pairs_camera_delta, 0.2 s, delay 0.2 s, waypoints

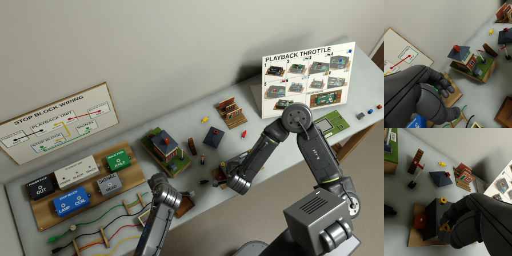R 151 190 1417, -2 50 86, 5 -86 50, 8, tips 12 29 104, 20 48 105, 5 51 104, -8 35 47, -18 34 43. L -98 208 1227, -2 48 88, 35 82 -45, 24, tips 13 -21 104, 20 -57 105, 5 -58 105, -8 -34 55, -18 -33 50. Base. Camera 2256, 2 -49 -87

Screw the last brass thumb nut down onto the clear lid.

R: position x=+1 y=-3 z=+0 rotation rx=+0.9 ry=+8.5 rz=+15.0 grip=+2 thumb thumb_x=+0 thumb_y=-2 thumb_z=+0 index index_x=+0 index_y=+1 index_z=+0 middle middle_x=+0 middle_y=+1 middle_z=+0 ring ring_x=+0 ring_y=-1 ring_z=+0 little little_x=+0 little_y=+0 little_z=+0 | L: position x=+0 y=-1 z=+1 grip=-1 thumb thumb_x=+0 thumb_y=-1 thumb_z=+0 middle middle_x=+0 middle_y=+0 middle_z=+0 ring ring_x=+0 ring_y=+0 ring_z=-1 little little_x=+0 little_y=+0 little_z=+0 | base forward=+0 left=+0 turn_left=-0.1
